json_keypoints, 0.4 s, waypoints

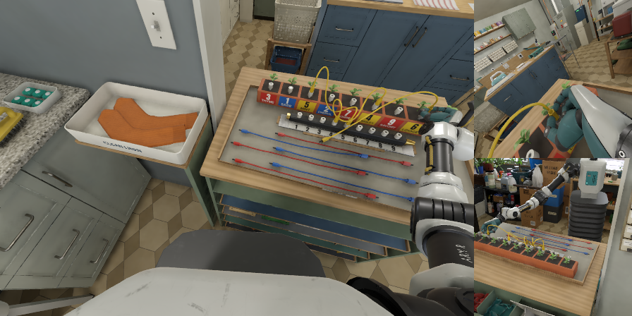R 629 -638 117, 88 27 -40, 28 -96 -3, 3, tips 20 34 105, 19 60 108, 7 45 63, -10 43 56, -22 42 51. Base. Head 3 57. Camera 70 -2 631, 53 3 -85, 6 -100 -1
{"arm": {"points": [524.4, -670.5, 165.2, 626.2, -627.1, 117.3, 632.7, -649.6, 116.5], "thumb": [19.5, 34.1, 105.5], "index": [19.2, 60.1, 108.1], "middle": [6.6, 45.1, 62.7], "ring": [-10.2, 43.5, 56.1], "little": [-21.8, 42.1, 51.0]}, "base": [0.0, 0.0, 0.000], "head": [0.057, 0.994]}

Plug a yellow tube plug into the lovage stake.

{"arm": {"points": [524.9, -671.4, 181.6, 626.4, -626.7, 133.8, 633.6, -651.8, 132.9], "thumb": [19.5, 32.1, 105.5], "index": [19.4, 61.3, 108.0], "middle": [6.6, 44.8, 62.6], "ring": [-10.3, 43.6, 56.0], "little": [-21.4, 42.0, 51.1]}}
